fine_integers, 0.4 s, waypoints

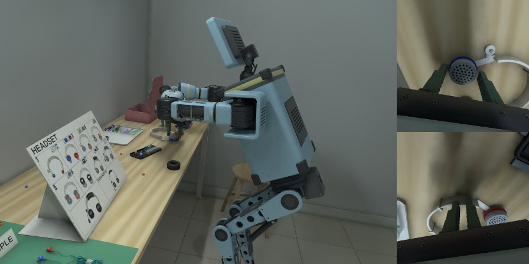R 640 -152 38, -17 17 -97, -66 -75 -1, 13. L 513 -41 33, 0 0 -100, 100 -5 0, 60. Base. Camera -253 1421 586, 37 -88 -30, -90 -42 10
63999,-15159,3818,-28264,10694,3402,1343,51321,-4096,3310,-22766,-21616,55,6031,0,0,0

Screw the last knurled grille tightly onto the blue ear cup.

63929,-15094,3412,-28309,10700,3470,1362,51311,-4101,3333,-22831,-21545,52,2031,-9,-7,-4
